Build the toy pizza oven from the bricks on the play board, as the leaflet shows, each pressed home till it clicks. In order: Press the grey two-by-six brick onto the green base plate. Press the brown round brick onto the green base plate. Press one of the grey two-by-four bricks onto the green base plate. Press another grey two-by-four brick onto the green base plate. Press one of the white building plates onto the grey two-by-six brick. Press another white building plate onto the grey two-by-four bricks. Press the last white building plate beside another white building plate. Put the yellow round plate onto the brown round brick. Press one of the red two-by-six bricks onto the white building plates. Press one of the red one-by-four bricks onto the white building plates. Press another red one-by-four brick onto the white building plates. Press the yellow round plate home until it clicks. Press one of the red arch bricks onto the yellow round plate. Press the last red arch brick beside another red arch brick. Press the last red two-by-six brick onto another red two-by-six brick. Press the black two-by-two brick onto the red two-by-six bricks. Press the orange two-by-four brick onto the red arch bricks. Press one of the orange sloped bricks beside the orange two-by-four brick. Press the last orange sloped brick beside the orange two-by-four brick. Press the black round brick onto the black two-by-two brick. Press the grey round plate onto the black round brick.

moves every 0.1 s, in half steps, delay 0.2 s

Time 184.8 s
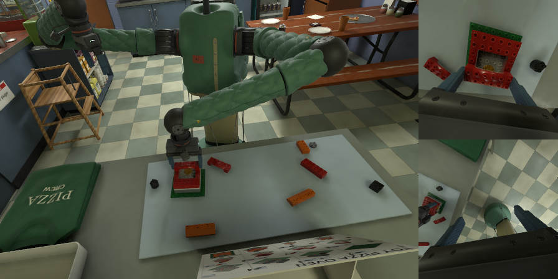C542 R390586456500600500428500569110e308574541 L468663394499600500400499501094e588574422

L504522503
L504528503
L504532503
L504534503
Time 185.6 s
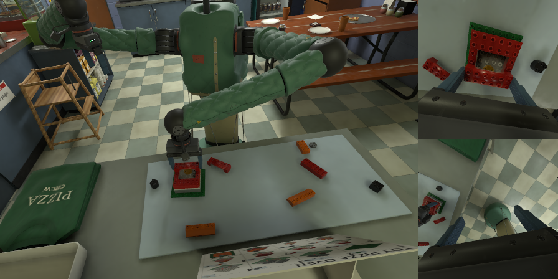C542 R390587456500600500428500569110e308574541 L468663394499600500400499501094e587576422

hold
hold
hold
L504496503500500500511
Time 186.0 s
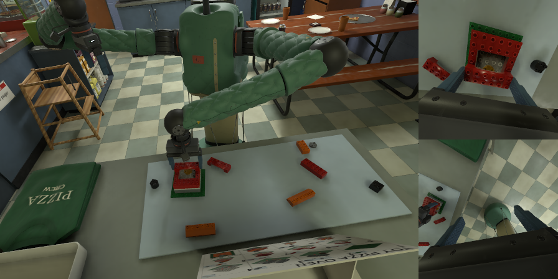C542 R390587455500600500428500569110e308574541 L468663394499600501400499501094e588574422

hold
hold
hold
hold
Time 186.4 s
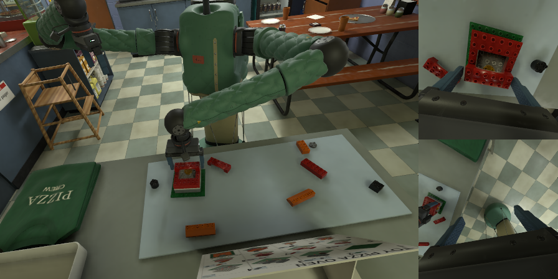C542 R390586455500600500428500569110e308574541 L468663394499600501400499501105e588574422

hold
L502480500500502502500
L502458500500506502500
L502434502500516500500
L504420503500524498500e495472505
L506406503500530500500e499466508
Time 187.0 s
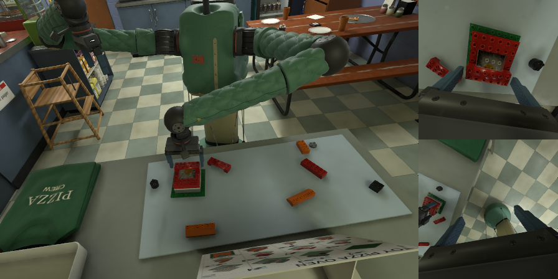C542 R390587455500600500428500569110e308574541 L468659394499600501400499503105e589573423

L513406505500532500505e508472510
L536428513500532500500e528484513
L559466521500532500500e546500515
L570516526500532500500e555522512
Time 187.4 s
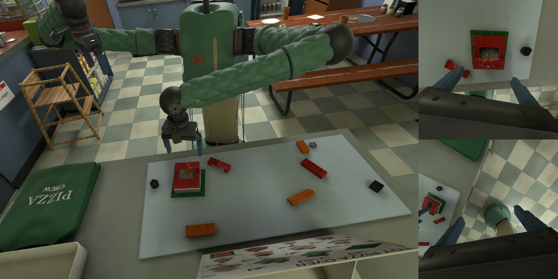C542 R390586456500600500428500569110e308574541 L469642394499600501403499523105e591565425

L570552526500532500500e553540508
L565574525500530500500e548548505
L561580524500526500500e544546506
L557580523500516500500e540548506
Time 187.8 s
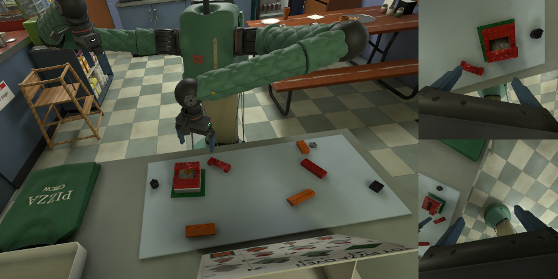C542 R390586456500600500428500569110e308574541 L482643399499600501411499545110e604567429

L553578520e534550504
L544566516e526542503
L538558515e518532503
L525538509e506526499
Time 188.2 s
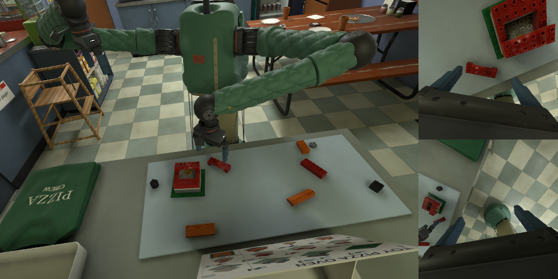C542 R390586455500600500428500569110e308574542 L492658403500600501417499556110e614576431

L513524507e499522496
L506512503e495512495
L504506503
hold
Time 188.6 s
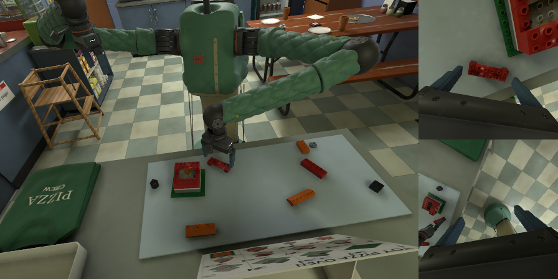C542 R390586455500600500428500569110e308574542 L499669405500600501417499556110e618581432

hold
hold
L502508502498500500500
L501516504
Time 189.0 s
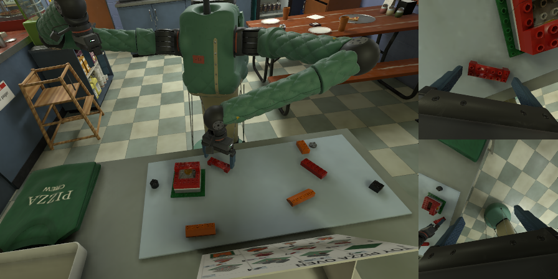C542 R390586455500600500428500569110e308574541 L499670405500600501417499556110e618581432

L501522504
L502522500
L502518500
L502510502
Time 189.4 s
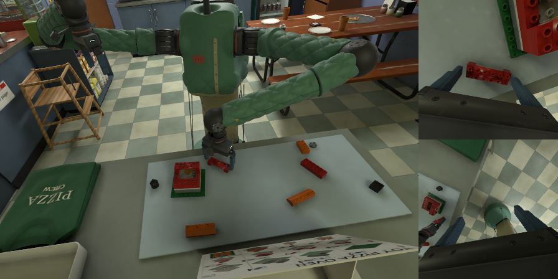C542 R390587455500600500428500569110e308574541 L499674405500600500417500556110e618582432

hold
hold
L502498500500500500460
L502498500500500500460
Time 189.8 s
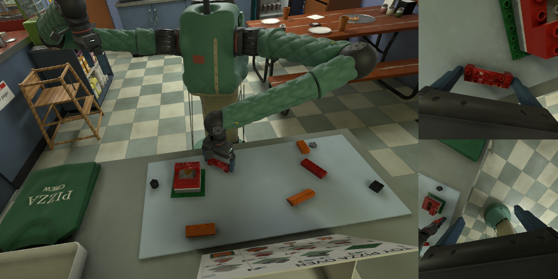C542 R390587455500600500428500569110e308574541 L499676405500600500417500556110e617584431

L502498502500500500460
L502496502500500500460
L502496500500500500490
L502498500500500500490
L502498502500500500490
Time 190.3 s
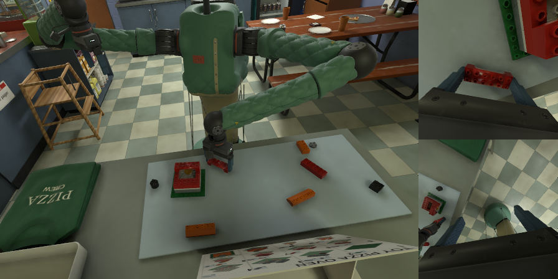C542 R390587455500600500428500569110e308574541 L499676405500600500417500556094e617584431

hold
hold
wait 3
L502478500500496500500
L500458500500492500500
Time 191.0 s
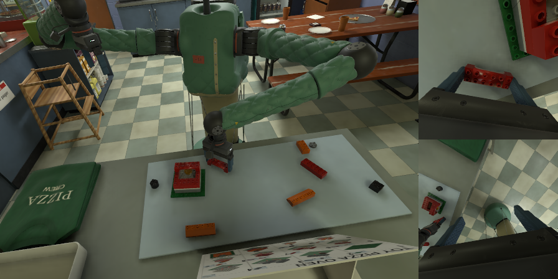C542 R390587455500600500428500569110e308574541 L498676405500600500417500556094e617584431

L494434497498484500500e492470500
L489422494500476500500e486462499
L473414483500470500500e469462492
L459420472500466500500e454466485
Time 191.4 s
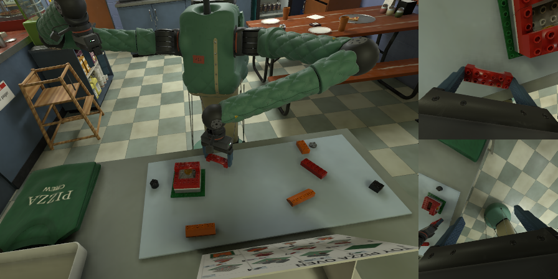C542 R390586455500600500428500569110e308574541 L498667405500600499413501548094e617581432

L440434460500464500500e433472475
L429456454500466500500e420484469
L420480448500466502500e405496464
L422500449498466502500e407506466
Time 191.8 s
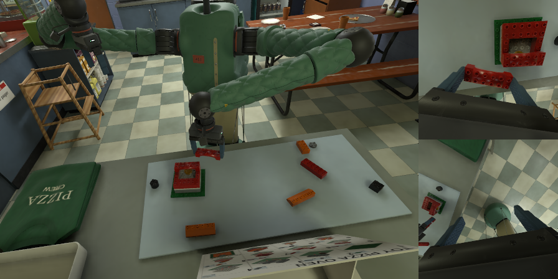C542 R390586456500600500428500569110e308574541 L487652398500600500403500526094e609572430

L435512457498472502500e418514470
L449516466498480502500e433514477
L470516478e452518483
L482514488500496500500
